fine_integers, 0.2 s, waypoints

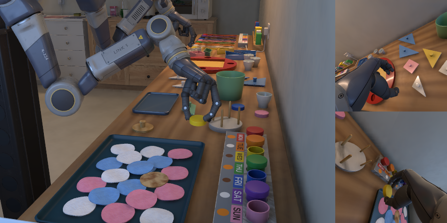R 544 -183 80, -1 -40 -92, 98 -18 7, 34, tips 15 22 125, 24 71 125, 6 70 125, -10 43 56, -22 42 51. L 380 480 143, 0 0 -100, -94 -35 0, 49, tips 15 -15 124, 24 -79 125, 6 -79 125, -10 -40 66, -21 -39 60. Base. Camera 650 -976 384, -21 91 -35, 98 22 -1
54406,-18336,7970,21680,17736,-3831,3355,1459,2181,12453,2409,7113,12541,595,6959,12477,-1029,4280,5564,-2169,4179,5101,38038,48037,14256,25751,-17926,23,4860,1476,-1507,12441,2414,-7854,12506,594,-7880,12522,-983,-4012,6604,-2097,-3939,5977,0,0,0

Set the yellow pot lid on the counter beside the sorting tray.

51363,-14473,6642,21301,17949,-4106,1871,1615,3461,12226,2288,6240,12348,595,6540,12406,-1071,4243,5606,-2121,4175,5105,38039,48035,14254,25753,-17927,26,4852,1490,-1497,12444,2418,-7901,12554,640,-7899,12562,-989,-4022,6529,-2157,-3940,5925,17,-9,1
